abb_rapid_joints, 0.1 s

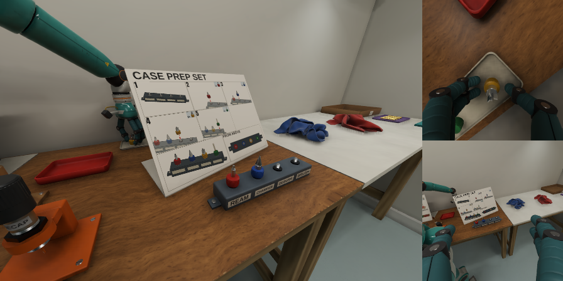R joints 34 61 52 138 -64 92 -72, 277 -248 430, 57 74 -35, 78 -62 -3, 126, tips 0 -75 146, 12 74 147, -12 74 147. L joints 77 94 -105 69 -61 59 90, 373 648 23, 0 0 -100, -32 95 0, 41, tips 0 30 145, 12 -29 146, -12 -29 147. Torso joints 484. Head 41 22. Camera 179 60 236, 70 60 -38, 65 -76 0
T_ROB_R: MoveAbsJ [33.6,60.7,52.2,138.0,-63.8,91.8,-71.6], vmax, fine, tool0;
T_ROB_R: g_MoveTo 126.1;
T_ROB_R: Set_thumb [0.0,-74.9,145.6];
T_ROB_R: Set_index [11.5,73.6,146.7];
T_ROB_R: Set_middle [-11.5,73.6,146.7];
T_ROB_L: MoveAbsJ [76.5,94.0,-105.1,69.0,-60.7,59.0,89.7], vmax, fine, tool0;
T_ROB_L: g_MoveTo 41.2;
T_ROB_L: Set_thumb [0.0,29.6,145.3];
T_ROB_L: Set_index [11.5,-28.8,146.0];
T_ROB_L: Set_middle [-11.5,-28.5,146.8];
Set_torso [483.5];
Set_head [40.6,22.4];

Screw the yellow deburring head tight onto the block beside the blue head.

T_ROB_L: g_MoveTo 30.6;
T_ROB_L: Set_thumb [0.0,21.6,145.3];
T_ROB_L: Set_index [11.5,-21.8,147.0];
T_ROB_L: Set_middle [-11.5,-19.5,146.8];
